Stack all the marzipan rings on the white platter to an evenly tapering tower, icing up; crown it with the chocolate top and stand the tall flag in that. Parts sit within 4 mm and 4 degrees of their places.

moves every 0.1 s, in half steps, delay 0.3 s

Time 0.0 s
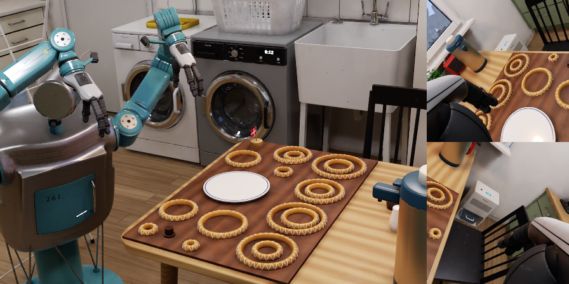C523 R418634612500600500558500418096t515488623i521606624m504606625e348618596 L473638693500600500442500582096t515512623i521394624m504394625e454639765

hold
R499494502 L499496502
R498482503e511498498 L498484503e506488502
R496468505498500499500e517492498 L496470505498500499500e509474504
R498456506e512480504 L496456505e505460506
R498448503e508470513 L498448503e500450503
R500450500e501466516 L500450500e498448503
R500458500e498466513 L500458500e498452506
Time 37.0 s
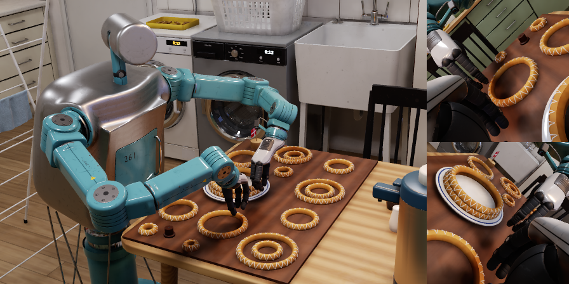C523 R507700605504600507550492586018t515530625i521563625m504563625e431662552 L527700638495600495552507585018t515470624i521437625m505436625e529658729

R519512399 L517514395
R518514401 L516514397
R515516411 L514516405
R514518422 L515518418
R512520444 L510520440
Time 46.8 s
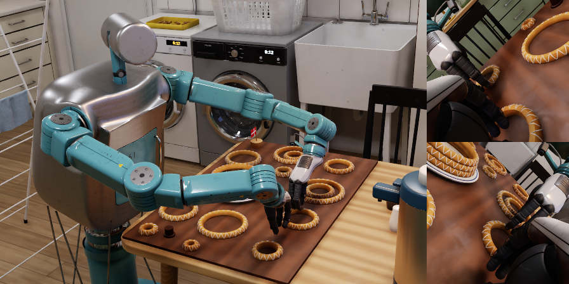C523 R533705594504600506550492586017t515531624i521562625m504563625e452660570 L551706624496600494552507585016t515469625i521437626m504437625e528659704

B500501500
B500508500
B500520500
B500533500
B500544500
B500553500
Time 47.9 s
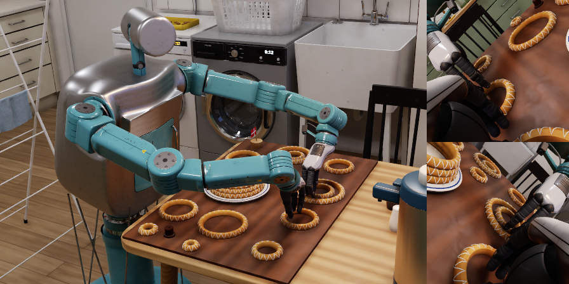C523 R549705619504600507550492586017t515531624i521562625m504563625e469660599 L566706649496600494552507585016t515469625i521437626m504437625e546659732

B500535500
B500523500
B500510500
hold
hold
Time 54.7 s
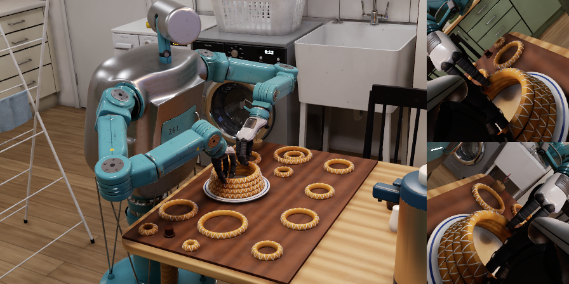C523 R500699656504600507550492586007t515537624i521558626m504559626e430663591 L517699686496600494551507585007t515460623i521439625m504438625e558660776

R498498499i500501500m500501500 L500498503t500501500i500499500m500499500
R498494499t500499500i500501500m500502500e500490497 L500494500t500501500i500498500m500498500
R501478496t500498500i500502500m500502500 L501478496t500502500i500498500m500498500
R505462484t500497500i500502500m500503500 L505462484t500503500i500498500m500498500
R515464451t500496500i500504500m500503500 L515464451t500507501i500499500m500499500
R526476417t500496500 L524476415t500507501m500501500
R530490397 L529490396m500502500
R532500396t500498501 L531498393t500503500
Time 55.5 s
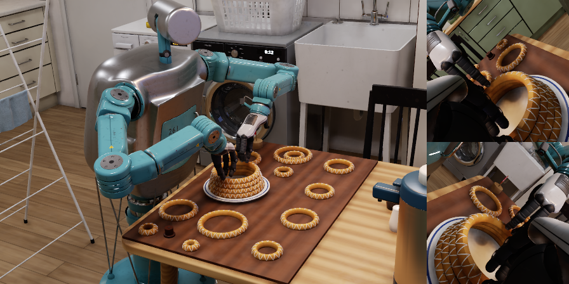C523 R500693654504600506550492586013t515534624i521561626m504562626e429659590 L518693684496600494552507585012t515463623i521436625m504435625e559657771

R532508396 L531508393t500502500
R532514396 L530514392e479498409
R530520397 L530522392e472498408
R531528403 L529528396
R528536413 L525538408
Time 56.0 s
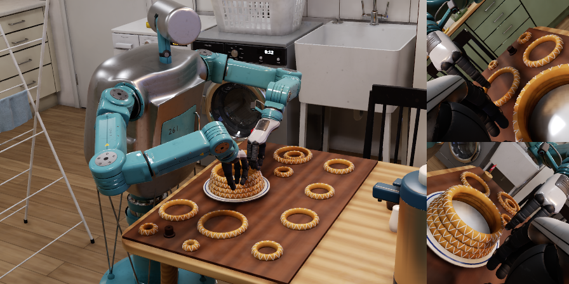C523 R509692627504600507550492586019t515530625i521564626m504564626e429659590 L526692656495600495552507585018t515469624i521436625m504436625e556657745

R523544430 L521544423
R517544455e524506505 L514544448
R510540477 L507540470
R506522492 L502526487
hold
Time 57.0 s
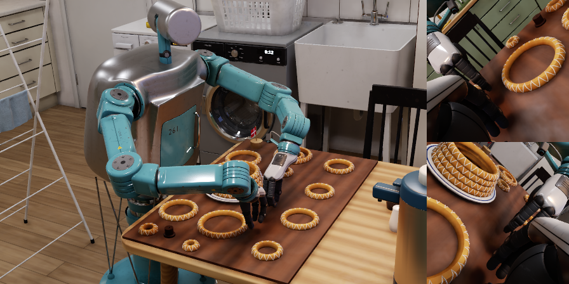C523 R517705602504600507550492586019t515530625i521564626m504564626e438662592 L534705630496600494552507585018t515470624i521436625m504436625e545661723

hold
hold
hold
B496497500
B486491500
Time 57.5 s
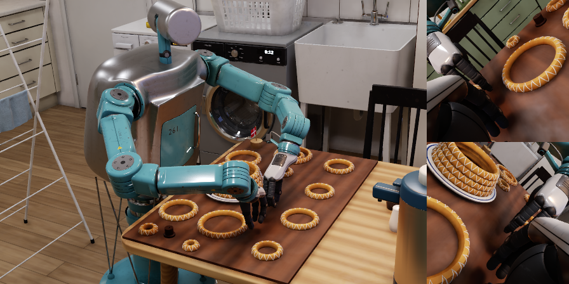C523 R517706602504600507550492586019t515530625i521564626m504564626e438662592 L534706629496600494552507585018t515470624i521436625m504436625e544661722

B473483501
B463476502
B458473502
B461475501
B469480501
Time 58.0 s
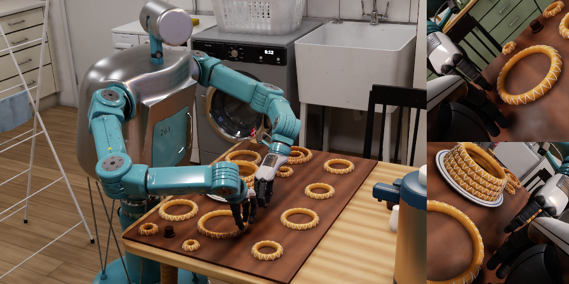C523 R505706602504600506550492587019t515530625i521564626m504564626e426662592 L522705629496600494551507586018t515470624i521436625m504437625e532661722

B482488500
hold
L504502501
hold
hold
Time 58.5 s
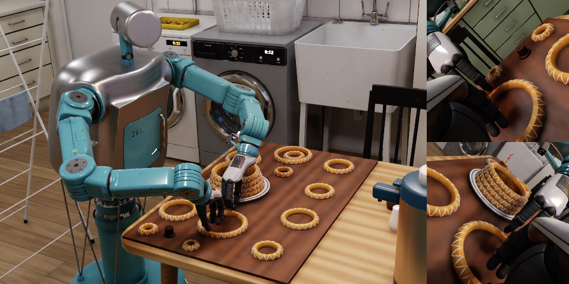C523 R488706602504600507549492587019t515530625i521564626m504564626e409662591 L504705629496600494551507586018t515470624i521436625m504436625e515661722

hold
R500500500
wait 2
R494514501 L496516502
R492530501 L495530504
R493534502 L495536504
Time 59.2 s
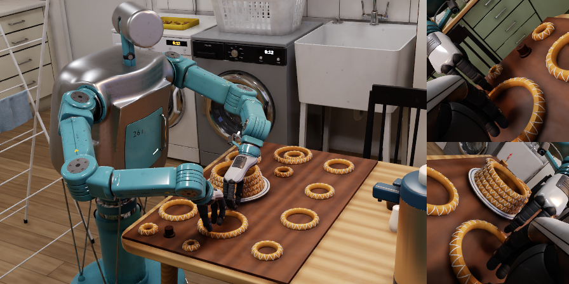C523 R489706602504600507549492587019t515530625i521564626m504564626e410662591 L505705629496600494551507586018t515470624i521436625m504436625e516661722

R499528502 L497530500
R502518501500502500500 L498518499
hold
hold
Rt500504500i500496500m500496500 Lt500498500i500503500m500502500
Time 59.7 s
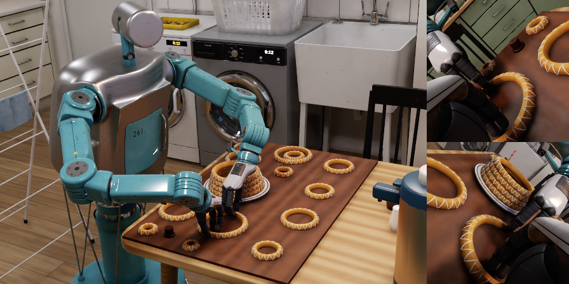C523 R488712602504600507550492586019t515530625i521564626m504564626e409665592 L504712630496600494551507586018t515470624i521436625m504436625e515665722

Rt500506500i500493500m500494500 Lt500496500i500505500m500505500
Rm500494500 Li500505500
Rt500508499i500493499m501498499 Lt500495500i500505500m500505500
Rt500507499i500498499 Lt500496500i500500499m500499500
Rt500506498i499495498m500496498 Lt500496500i500499500
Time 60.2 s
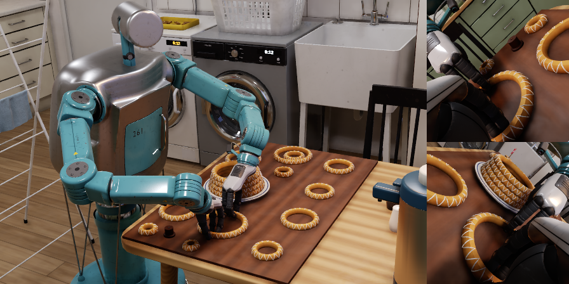C523 R488712602504600506550492586011t515534625i521559626m504560626e409665592 L504713630496600494551507586013t515467624i521440626m504440625e515665722

Rt501511496i499492497m500494498 Lt500498499i500504499m500502499
Rt501507497i499494498m500495498 Lt501495498i500508498m500505498
Rm500496499
R498498499 L502498501t501494498
R498494499 L502494501t501493498i499507498m500504499
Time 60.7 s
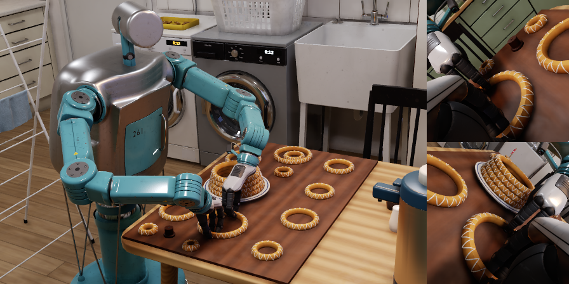C523 R488713602504600506550492586007t515536624i521557625m504559625e409665592 L504713630496600494551507586009t515465624i521441626m504440625e515665722

R498488499t501508498i500494498m500495498 L502486501t501492498i499508498
R500478500t501509498i500493498 L502478501t501491497m500505498
R502462501t501510497i500492497 L502462504t501490497i500509497
R502446507 L504446511t501489497m501505498
R507432530 L509434532t501488496i499510496m501506498
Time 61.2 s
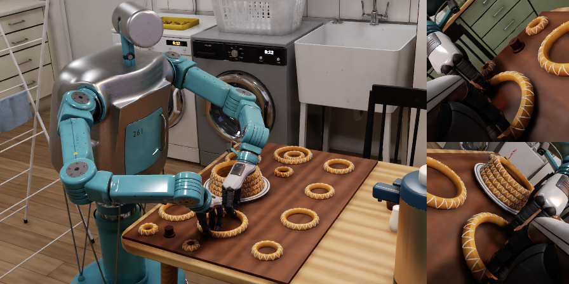C523 R488710603504600507550492586007t515536624i521557626m503559626e408664591 L504710630496600494551507586008t515464624i521442626m504441625e515663723

R512428557 L514430558e543468555
R518440579t501511496i499491497m501494497 L521440581e550474576
R523458593e522486501 L524458594e545486590
R524476601e529492505 L525476602e537498596
R524484604e536500509 L526486605e529502600
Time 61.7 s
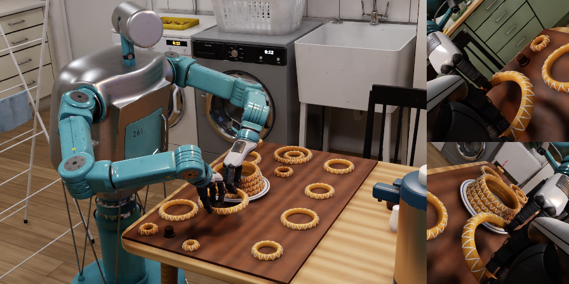C523 R491694614504600506550493586006t515537624i521557625m504559626e410659590 L507694641497600493551507586007t515463624i521442625m504441626e524656734

R523494605t501512496i499490497m500494498e540506513 L524498607e523504603
R524502604e545508517 L526502605
R523506598e547508518 L525506599
R521508589 L522510590
R515510569 L517510571
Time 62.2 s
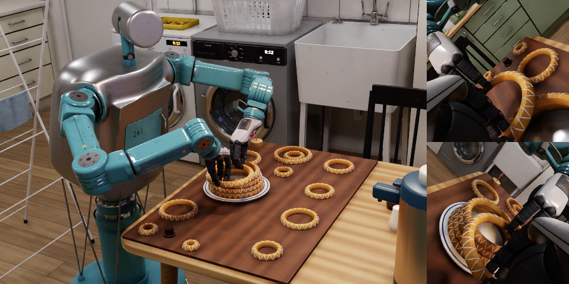C523 R497691641504600506550493586006t515537624i521557626m504559626e420659593 L513691668496600493551508586007t515463624i521442625m504441626e531657761

R511508548 L511508551
R505504526 L507506528
hold
hold
hold
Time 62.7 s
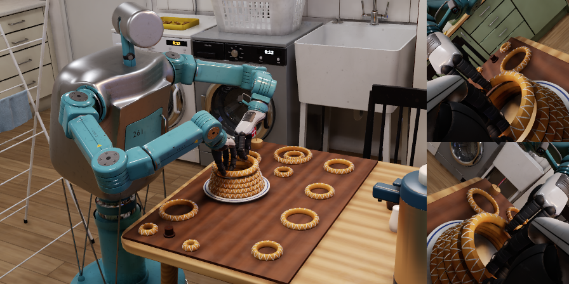C523 R500693657504600506550493586006t515537624i521557626m504559626e428661597 L516693685496600493551508586007t515463624i521442626m504441626e530658777

R500508500 L500506500
R498514499 L500512500
R498514499 L500514500
R500510500 L502510501
R500506500t502513496i499490496m501493497 L502506501
hold
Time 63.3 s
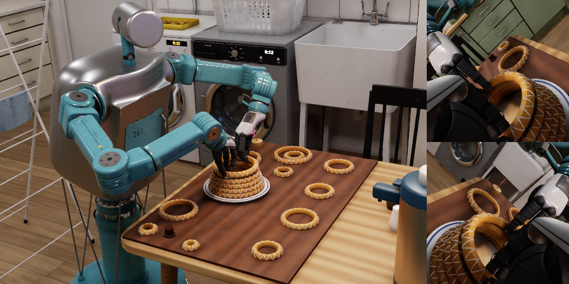C523 R500694658504600507550492586006t515537624i521557626m504559626e428662598 L516694685496600494551507586007t515463624i521442625m504441626e529659777

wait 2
Rt501506498i500495498m500497498 Lt500494498i500505498m500503498
Rt500499500i500499500m499500500 L500498500t501500500i500500501m500501500
R500498497i500501500m500501500 Lt500501500i500499500m500499500
R498496499t500498500i500501500m500501500 L502494501t500502500i500499500m500498500
R498480499t500498500i500502500m501502500 L505480504t500502500i500498499m500498500
R491466496t500497500i500502500m500503500 L513466512t500503500i500497500m500497500
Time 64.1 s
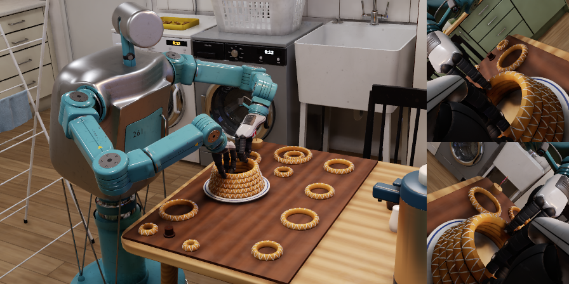C523 R500695658504600507550492586008t515536624i521558626m504560626e428662598 L516695685496600494551507586008t515464624i521441626m504441626e529659777

R461476483499500502500t500496500i500506499m500504499 L538480536t500503500i500496500m500497500
R431498468t500496500i500504499m500502499 L562504557501500498500t500503500i500497500
R416518461499500502500 L574522569503500500500e488494552
R413530459496500502500 L577528571503500500500
R415538460 L576532573504500498500t500501501
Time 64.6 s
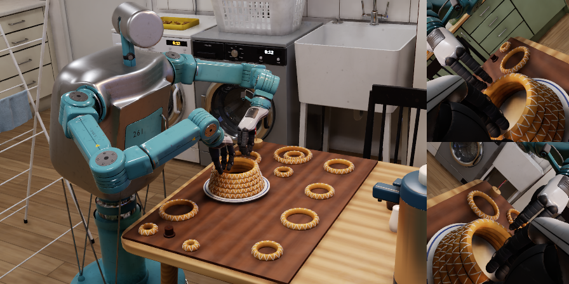C523 R494691655504600506550493586016t515532624i521562625m504564626e421660594 L522691690496600494551507586016t515468624i521437626m504437626e529657783

R421542462498500503500e405492486 L576536573
R430544467 L575538570
R441542472498500503500 L574538569502500497500
R457538480 L569536565
R475532486 L560532556
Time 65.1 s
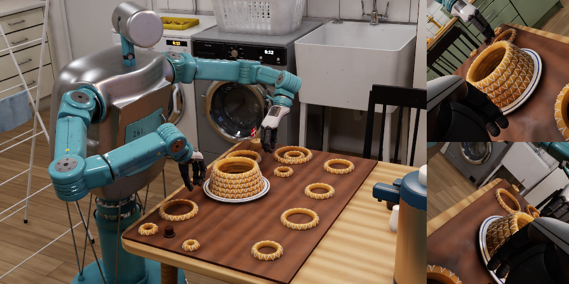C523 R472700644503600503551496586019t515530624i521564625m504564625e395659589 L542699710497600496551505586019t515470625i521436626m504436626e525657793

R488520493 L547526544503500500500
L533518530
L516508515
L506502505
hold
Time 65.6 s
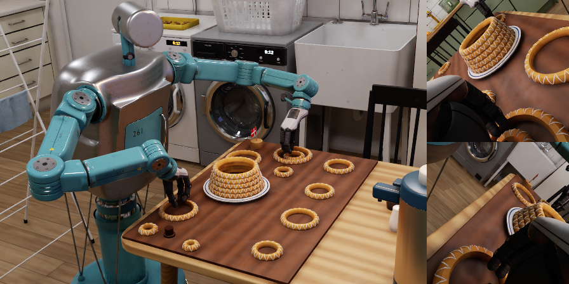C523 R464708640502600503551497586019t515530624i521564625m504564625e388659589 L558708725498600497551504586019t515470625i521436626m504436626e524659794

hold
hold
hold
R502498501
hold
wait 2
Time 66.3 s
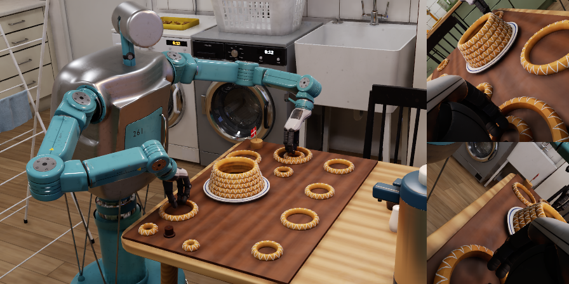C523 R464707640502600503551497586019t515530624i521564625m504564625e388659589 L559708726498600498551503586019t515470625i521436626m504436626e524659794

Lt500502500i500497500
Lt500517502i501479501m499488501
Lt500540498i501455494m499466498
Lt500556487i500448487m500446489
Lt498548482i499458483m500451485
Lt500531483m501465484
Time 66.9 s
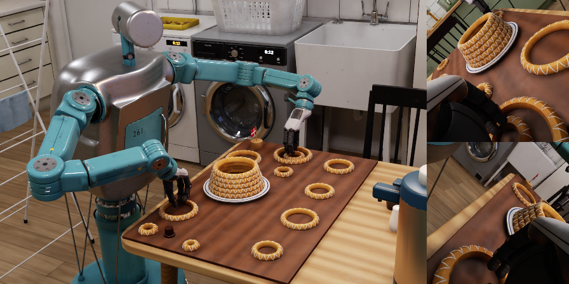C523 R464707640502600503551497586019t515530624i521564625m504564625e388659589 L559708726498600498551503586051t515486627i522415626m504423627e524659794

Lt501513489i500488491
hold
Lt501502498m500498498
Rt500494500i500506500m500506500 L500508500t500496504i500504504m500506504
Rt500488500i500511500m500511500 L500518500m500506505
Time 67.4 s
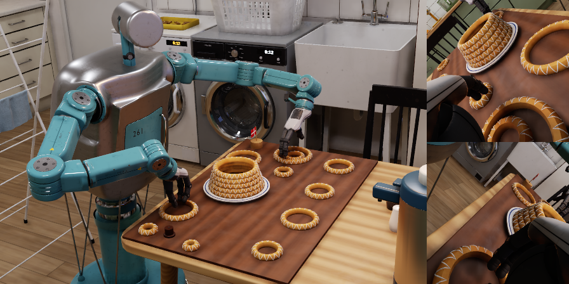C523 R464707640502600503551497586019t515530624i521564625m504564625e388659589 L559708726498600498551503586096t515536607i521372608m504370609e524659794

Rt501484500i500516500m500516500 L500524500t500496504
Rt501482500i500518500m500517500 L502524501500498500500t500497503i500504503m500503503e499502502
Rt500481500i500518500m500518500 L502518501t500497502
Rt500481500i500518500m500518500 L500508500t500500499i500501501m500501500
Rt500483500i500514501m500518500 Lt500496502i500503502m500503501
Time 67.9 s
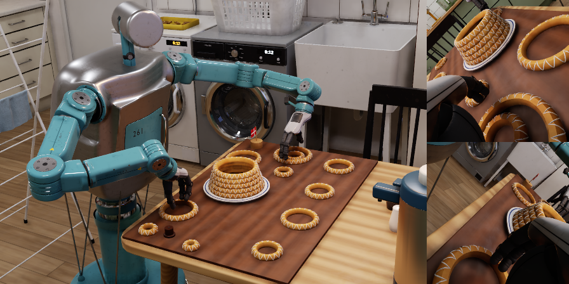C523 R464707640502600503551497586050t515515624i521580625m504580625e388659589 L559713726498600498551503586096t515532611i521376612m504376614e524660794

Rt500485499i500514499m500515500 Lt500499501i500499500m499500500
Lt500497502i500502501m500501501
Rt500495499 Lt500494503i500505502m500503501
Lt500502499i500501500m500499500
L502500501t500502499i500498499
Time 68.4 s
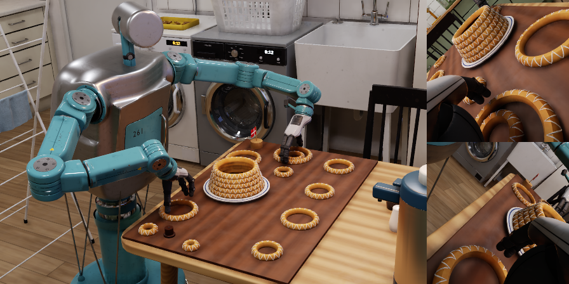C523 R464707640502600503551497586096t515490624i521604625m504605626e388659589 L559714726498600497551503586096t515528613i521378613m504378615e524660794

hold
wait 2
Lt500497502i500504503m500506504
hold
Li500504503
Lt500498501i500504503m500505503
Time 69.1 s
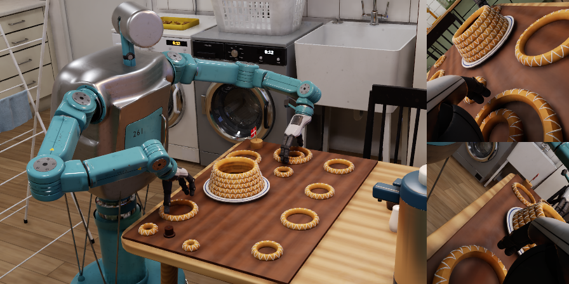C523 R464707640502600503551497586096t515488623i521605625m504606626e388659589 L560714726498600497551503586096t515529613i521378613m504377615e524660794

Lt500498501i500504503m500505503
Lt500497502i500504503m500505503
Lt500497502i500505503m500499500
Lt500497502i501505503
Lt500500499i500502501m500501500
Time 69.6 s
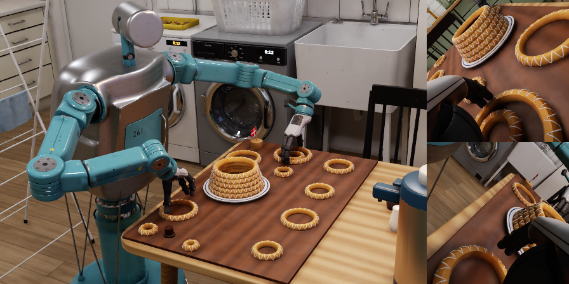C523 R464707640502600503551497586096t515488623i521605625m504606626e388659589 L560714726498600497551503586096t515524616i521385618m504385620e524660794

Lt500495502i500504501m500504501
Lt500489504i500508503m500506502
Lt500484506i500511504m500507502
L502500501
L500498500t500484506i500511504m500507502
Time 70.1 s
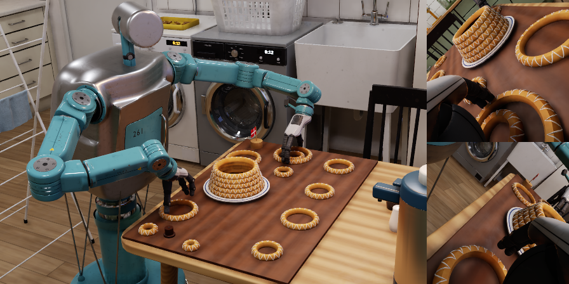C523 R464707640502600503551497586096t515488623i521605625m504606626e388659589 L560714726498600497551503586096t515523617i521387620m504386621e524660794

L500492500t500485505
L500486500t500484505
L497478498t500483505i499512504m500507502
L492468491
L478458476
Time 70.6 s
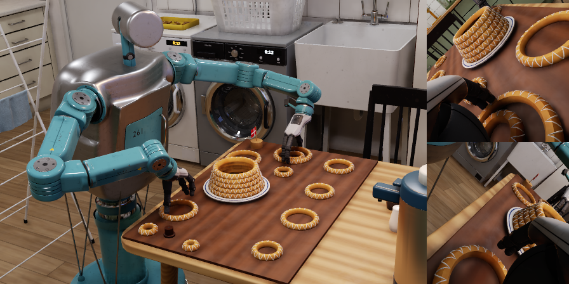C523 R464707640502600503551497586096t515488623i521605625m504606626e388659589 L560712727498600498550503586096t515521618i521389621m504388622e524660794

L458454456
L444454442
L437454434
L435458430e511488478
L433462429e512486474
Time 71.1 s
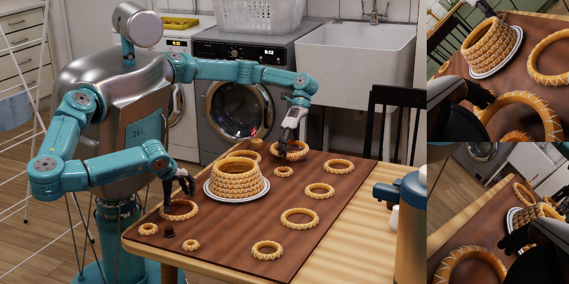C523 R464707640502600503551497586096t515488623i521605625m504606626e388659589 L553703720498600498551503586096t515520619i521389621m504388622e525657794

L430466430
L430468430
L432470428
L432472428
L430476427
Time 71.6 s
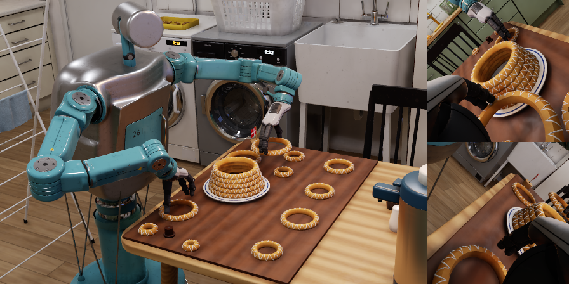C523 R464707640502600503551497586096t515488623i521605625m504606626e388659589 L535692701499600498550503586096t516520619i521389621m504388622e528655785

L430482427e510492434
L435490430e506492436
L440500437e502498441
L454512452
L470522470
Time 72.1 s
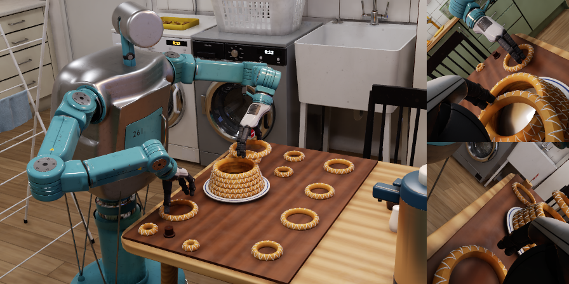C523 R464707640501600503551497586096t515488623i521605625m504606626e388659589 L517686681498600498550503586096t516520619i521389621m504388622e531653769

L485522486
Lt499485504m501508502
L500502500
hold
hold
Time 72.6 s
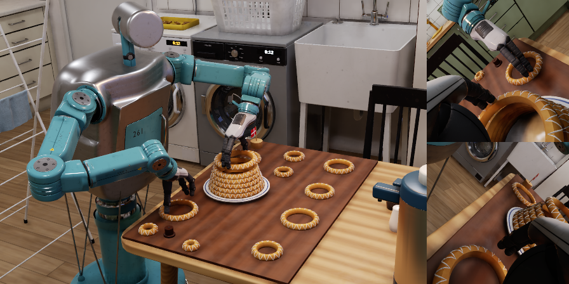C523 R464707640502600503551497586096t515488623i521605625m504606626e388659589 L508690671498600498550503586096t516520619i521389621m504388622e531655761

L500504500
L500510497
L500512497
L500510500
hold
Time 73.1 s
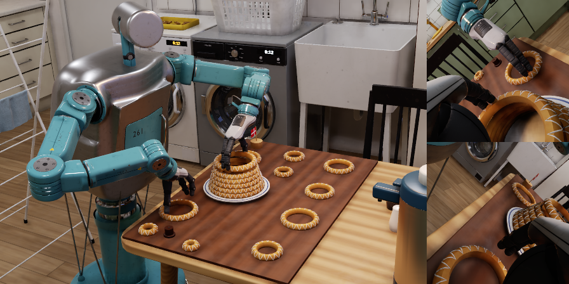C523 R464707640502600503551497586096t515488623i521605625m504606626e388659589 L508691671498600498551503586096t515519619i521389621m504388623e531656761

hold
hold
Lt500493502i500506502m500504501
L500498500t500501500i500501500m500500501
Lt500501499i500499499m500499499
L500496500t500502499i500499499m500499499
